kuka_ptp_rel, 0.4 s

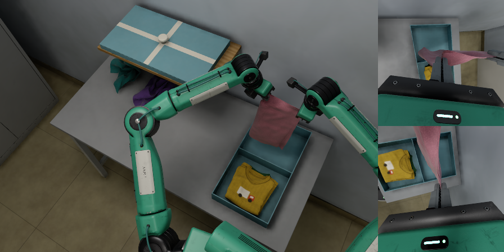R joints 117 23 -88 79 105 -92 -22, 655 -62 426, 24 14 -96, 96 -18 22, 2. L joints 121 28 -98 77 118 -77 -153, 681 78 426, 24 -36 -90, -42 -87 24, 2. Torso joints 585. Base. Camera -50 6 1452, 44 25 -86, 36 -93 -8

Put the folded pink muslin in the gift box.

R: PTP_REL {A1 -2.18, A2 -2.04, A3 -1.83, A4 -7.90, A5 -4.43, A6 3.23, A7 -6.71}
R: GRIP(0.8)
L: PTP_REL {A1 -3.17, A2 -5.10, A3 -0.61, A4 -9.12, A5 -3.37, A6 3.42, A7 -5.59}
L: GRIP(0.0)
